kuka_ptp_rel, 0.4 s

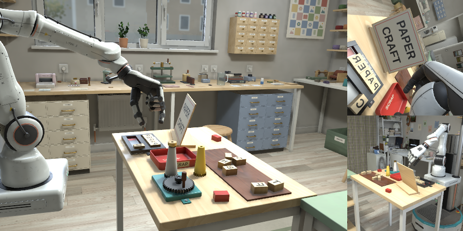R joints -22 -19 129 -60 52 15, 504 40 141, 8 -48 -88, 99 17 0, 34, tips 21 28 177, 21 105 178, 9 62 105, -14 57 94, -31 56 85. Torso joints 346. Camera 283 -1052 435, 26 93 -24, 96 -26 3

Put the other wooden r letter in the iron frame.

PTP_REL {A1 17.67, A2 6.20, A3 -8.66, A4 32.21, A5 -12.10, A6 -33.02}
GRIP(34.3)
